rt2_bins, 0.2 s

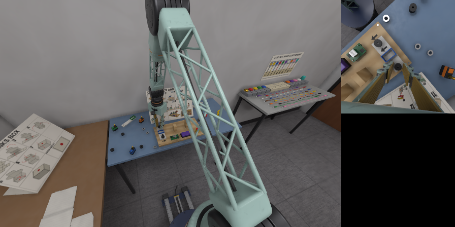R 774 52 54, 0 0 -100, 73 68 0, 36. Base. Camera 60 184 826, 71 -23 -66, -31 -95 0

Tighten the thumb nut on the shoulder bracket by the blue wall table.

0 128 128 128 128 128 190 202 128 128 128
